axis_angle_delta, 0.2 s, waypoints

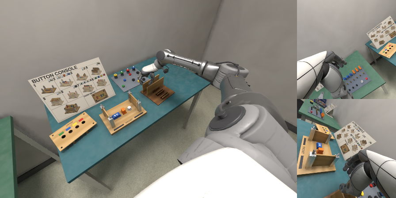R 651 -446 957, 7 9 -99, 66 74 11, 36, tips 14 25 134, 26 77 135, 6 77 135, -11 43 71. L 367 530 1380, 0 0 -100, -100 0 0, 104, tips 9 10 133, 25 -112 135, 7 -113 135, -11 -113 131. Base. Head -38 47. Camera 116 -49 1512, 53 -42 -73, -62 -79 0

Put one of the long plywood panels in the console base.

right position: 0.8 -3.6 -0.1; rotation: -0.08 0.02 -1.00 16.1; gripper: 3.6; thumb: 0.0 0.0 0.0; middle: 0.0 -0.1 0.0; ring: 0.0 0.0 0.0
left position: 0.0 0.0 0.0
base: 0.0 0.0 0.0
head: 0.1 0.0
